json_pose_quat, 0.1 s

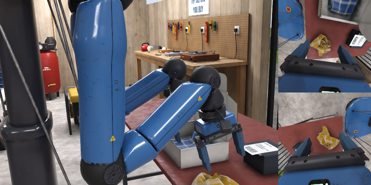R 377 -153 171, 25 0 -97, -97 1 -25, 94. L 379 48 171, 25 0 -97, 97 -1 25, 94. Base. Camera -18 -798 527, 25 94 -22, 96 -26 -5
{"right": {"position": [0.377, -0.153, 0.171], "rotation": [0.088, -0.699, 0.704, -0.088], "gripper": 0.094}, "left": {"position": [0.379, 0.048, 0.171], "rotation": [0.088, 0.703, 0.700, 0.090], "gripper": 0.094}, "base": [0.000, 0.000, 0.000]}

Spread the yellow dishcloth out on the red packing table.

{"right": {"position": [0.376, -0.149, 0.172], "rotation": [0.086, -0.699, 0.704, -0.090]}, "left": {"position": [0.378, 0.053, 0.171], "rotation": [0.090, 0.703, 0.700, 0.089]}}
